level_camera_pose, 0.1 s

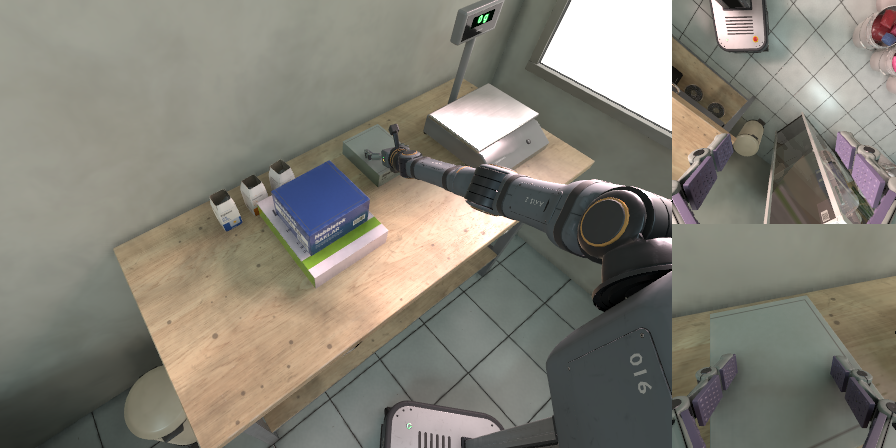R 155 852 905, -24 52 82, 96 0 29, 99. L -42 489 -254, 0 100 0, -15 0 -99, 106. Camera 922, 0 82 57, 100 0 0
R539713476476552582596500529099 L489622186500600500485500401106

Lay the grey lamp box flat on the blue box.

R541715468476553581596500529098 L489622187500600500485500401106
